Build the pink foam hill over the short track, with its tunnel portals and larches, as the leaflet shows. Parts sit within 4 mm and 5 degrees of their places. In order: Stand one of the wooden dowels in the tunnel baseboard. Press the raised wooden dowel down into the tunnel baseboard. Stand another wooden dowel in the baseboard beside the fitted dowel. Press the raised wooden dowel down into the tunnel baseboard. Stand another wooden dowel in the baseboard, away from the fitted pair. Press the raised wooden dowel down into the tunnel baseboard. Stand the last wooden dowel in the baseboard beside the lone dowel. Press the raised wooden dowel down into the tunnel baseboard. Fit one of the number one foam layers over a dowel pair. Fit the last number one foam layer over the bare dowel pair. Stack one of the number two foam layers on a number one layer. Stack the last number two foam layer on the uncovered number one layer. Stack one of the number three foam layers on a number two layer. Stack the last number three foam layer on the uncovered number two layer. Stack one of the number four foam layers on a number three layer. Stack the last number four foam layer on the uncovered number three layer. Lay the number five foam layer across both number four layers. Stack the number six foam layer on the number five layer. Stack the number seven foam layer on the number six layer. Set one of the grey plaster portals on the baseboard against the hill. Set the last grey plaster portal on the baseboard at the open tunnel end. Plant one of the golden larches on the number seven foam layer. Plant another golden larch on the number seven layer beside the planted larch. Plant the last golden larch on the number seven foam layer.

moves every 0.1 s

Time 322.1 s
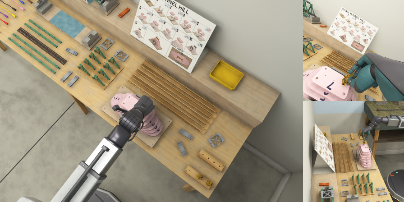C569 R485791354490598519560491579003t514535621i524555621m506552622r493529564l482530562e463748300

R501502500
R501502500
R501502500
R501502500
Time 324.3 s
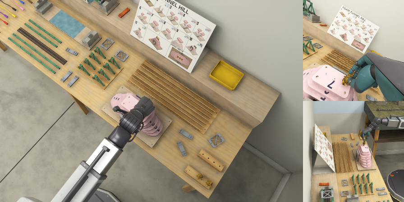C569 R485794354490598519560491579003t514535621i524555621m506552622r493529564l482530562e463750300

Rt501505498i499497499m500498499l501500501
Rt500502500i500499500m500499500r500500499
Rt500499500i500501500m500501500r500501500l500500499
Rr500500501l500500499
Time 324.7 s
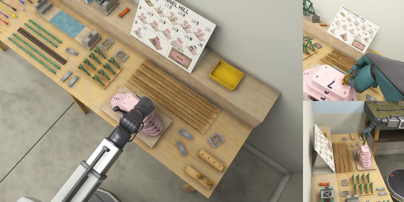C569 R485794354490598519560491579005t514534621i524556621m506552622r493530564l481529562e463750300

Rt500499500i500501500m500501500r499500500
R501498500t500499500i500501500m500502500r500499500
R501488500t500497500i500503500m500504500l501500500
R503476498t500493500i500509501m500510500r500500503l501501502
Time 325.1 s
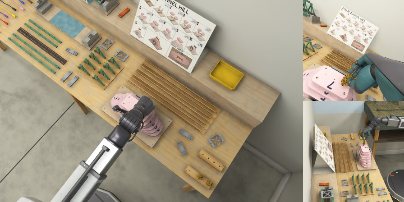C569 R485791354490598519560491579010t514532621i524559621m506555622r493529564l481529562e463749300

R511472489498503499500t501490500i500515501m500516500r499501507l501502504
R521477478496506499500t501488500i500517501m500518500r499501506l501501504
R531496468495509498500t501489501i500516501m500516501r499500503
R538514462493512497500r499500506l501501502
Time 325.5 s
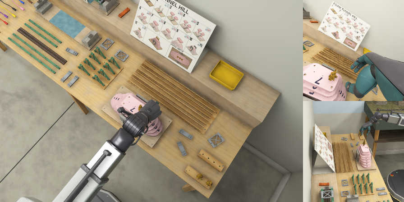C569 R495785343494599514568494573043t515519622i524578623m506576623r492530570l481530566e466741295

R540523459492513497500i500504500m500504500l501501502
R541524459492512497500t500499500l501501502
R542524458492512497500i500498500r500501503l501501502
R541524458492512497500i500498500l500501502
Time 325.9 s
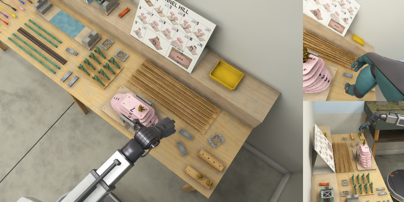C569 R513795325499600504580498560047t515517622i524580623m506578623r491530576l482532568e475747287

R541524459492512497500i500498500r500501502l500501502
R541525459492512497500r500501501l500501502
R542525459492512497500
R542525458492512497500
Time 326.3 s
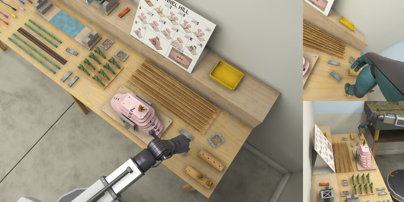C569 R530805307503600493589501545046t515517622i524578623m506578623r491531578l482532570e485755280

R542524458492511497500l500500501
R541524458491511497500
R542525458491511497500
R540526460492510497500
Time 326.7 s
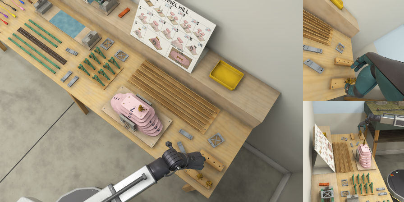C569 R548815289504598481595502530046t515517622i524578623m506578623r491531578l481532570e498763273

R533529468494508498500
R525531477496506498500
R515529487
R508524494
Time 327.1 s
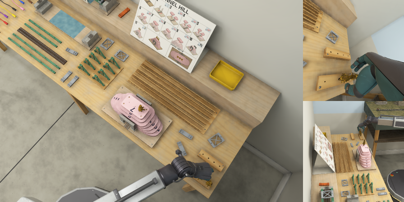C569 R557827280504597477597501523046t515517622i524578623m506578623r491531578l481532570e507773269

R503514498
R501506500499500500500
hold
hold
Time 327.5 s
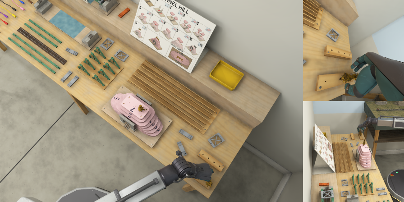C569 R557830280505597476597501523046t515517622i524578623m506578623r491531578l481532570e508777269

hold
hold
hold
R500499501
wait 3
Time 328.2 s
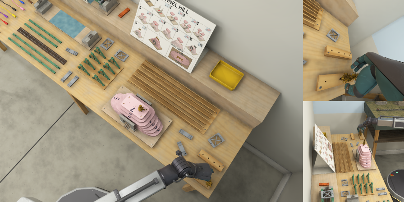C569 R557830280505597476597501523046t515517622i524578623m506578623r491531578l481532570e508776269

R500509499t500503500i500497500m500497500
R501517497500499499500t500505500i500495500m500495500
R501519496i500495500
R501517496t500504500i500496500m500495500
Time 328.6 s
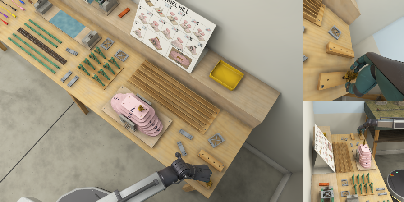C569 R557836278506597476597500524037t515521622i524573623m506573623r491531578l481532570e507781268

R501510498t500504500i500496500m500495500
Rt500504500i500496500m500495500
Rt500504500i500496500m500495500
Rt500505500i500496500m500495500
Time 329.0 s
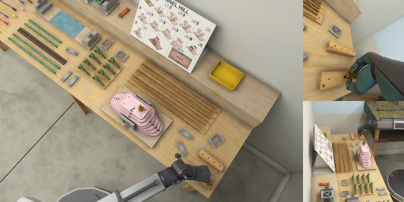C569 R557838278506597476597500524027t515525622i524569623m506567623r491531578l481532570e508784268

Rt500505500i500496500m500495500
Rt500505500i500496500m500495500
Rt500505500i500496500m500495500
Rt499500500i500496500m501500500
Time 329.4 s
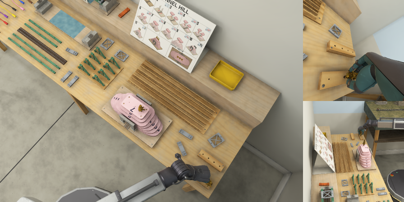C569 R557838278506597476597500524020t515529623i524565623m506562623r491531578l481532570e508783268

Rt500503499i499500500m500499499
R501501500t500508497i499498499m500497498r500499498l501500499
Rt501513496i499496499m500494498r500499496l502499496
Rt501509497i500496499m500495498
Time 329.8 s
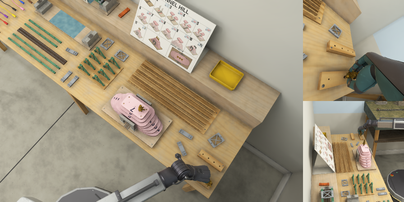C569 R558838278506597476597500524018t515531622i524565623m506563623r492531576l482532568e508784268

Rr500499496l502499496
Rr500499496l501499496
R500500500r500499496l501499496
R500499500r500499496l501499496
R500497500r500499496l501500497
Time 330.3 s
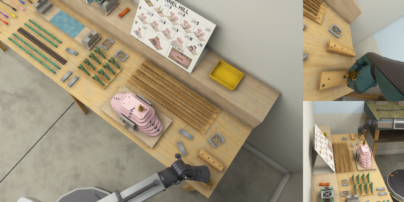C569 R557837278506597476597500524018t516531622i524565623m506563623r492529571l483530562e508783268

R500495500r500499496l501500497
R501494501r500499496
R501492501
R500491500t500508498r500500496l500501499
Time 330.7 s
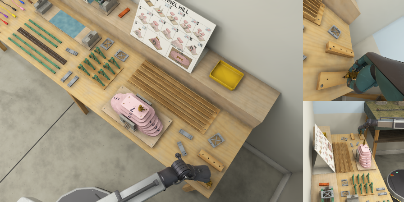C569 R557835278506597476597500524018t516531622i524565623m506563623r492528568l484530559e508781268

R500494500
hold
hold
Rr500501498l501500503
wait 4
Rl501500502
hold
hold
hold
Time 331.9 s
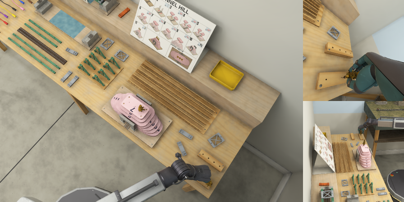C569 R557833278506597476597500524018t516530622i524565623m506563623r492529566l484531559e507780268

R496490509
R491477519
R486464530
R482456537
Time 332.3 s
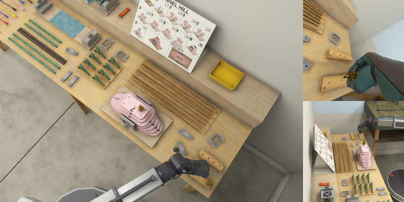C569 R554825285506597476597500524018t516530622i524565623m506563623r492529566l484531559e504772274

R477454543500498501500
R473457545500496501500
R467466547500492501500
R461475549501489500500
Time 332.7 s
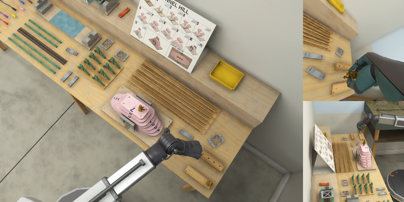C569 R542807304507597476595501530018t516530622i524565623m506563623r492529566l484531559e495757288

R458481550501487500500
R457482550500486501500
R456482550500486501500
R456482550500486501500
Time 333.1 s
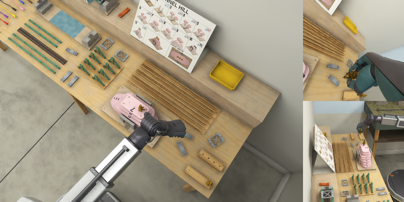C569 R523798325511597478588501548018t516530622i524565623m506563623r492529566l484531559e479750301

R457483549501486501500
R457482549501486500500
R457482549500486500500
R457482550500486501500
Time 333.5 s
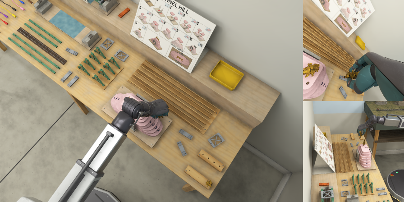C569 R504790346516597480576501565018t516531622i524564623m506563623r492529566l484531559e465744314

R457482550501486501500
R458485546501486501500
R460496531501489500500
R463510513501492500500
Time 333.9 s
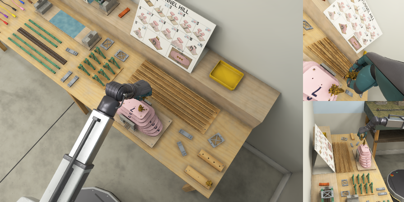C569 R485785365519597484562501578018t516531622i524564623m506563623r492529566l484531559e452739326

R472520496501495501500
R482523485
R488522482
R490519484
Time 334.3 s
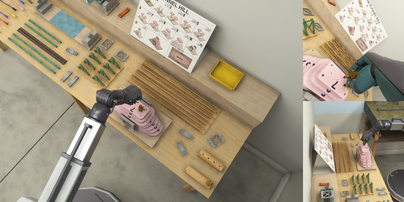C569 R475794361520597485559500581018t516531622i524564623m506563623r492529566l484531559e443747320

R495511491
R499504497
hold
hold
hold
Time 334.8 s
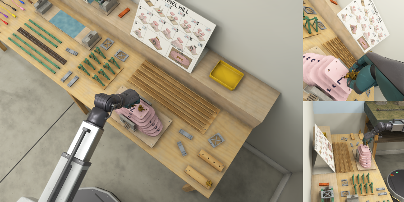C569 R474797358519597485559501581018t516531622i524564623m506563623r492529566l484531559e442749318

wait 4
R502500499
hold
R502500499
hold
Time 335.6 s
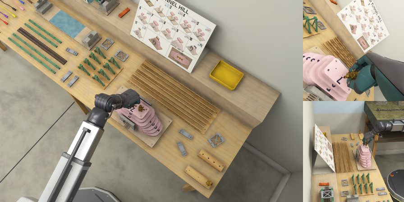C569 R474797358519597485559501581018t516531622i524564623m506563623r492529566l484531559e442749318

hold
R503502502
R505504504
R506505505
R505504505
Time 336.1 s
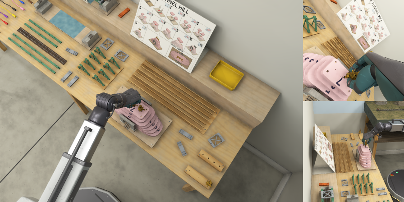C569 R475798360519597485559501581018t516531622i524564623m506563623r492529566l484531559e443750319

R504503503
R504503501
R503503500
R503503500
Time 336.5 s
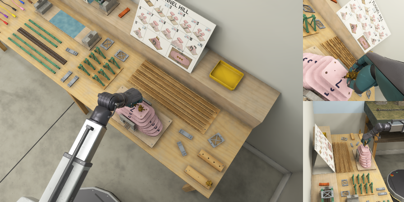C569 R476799360519597485559501581018t516531622i524564623m506563623r492529566l484531559e444751320

R503503500
R503503500
R502503500
R501504500
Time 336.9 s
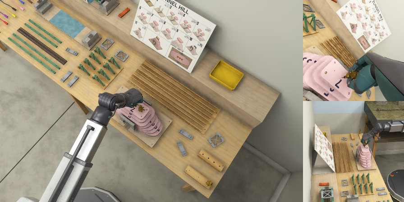C569 R477800361519597485559501581018t515531622i524564623m506563623r492529566l484531559e445752320

hold
R500503500
hold
hold
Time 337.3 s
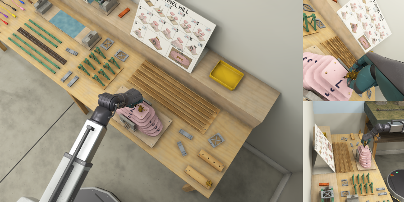C569 R477801361519597485559500581018t515531622i524564623m506563623r492529566l484531559e444752320

hold
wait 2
R501496499
R499491497
R497491495
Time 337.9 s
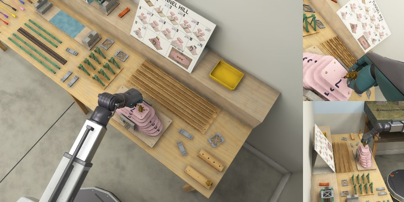C569 R476799360519597485559500581018t515530622i524564623m506563623r492529566l484531559e444751320

R495494493
R497497495
hold
hold
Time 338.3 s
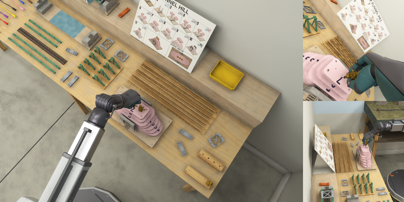C569 R475797358519597485559500581018t515530622i524564623m506563623r492529566l484531559e443750318

hold
hold
R502501502
R503502504
R503502505
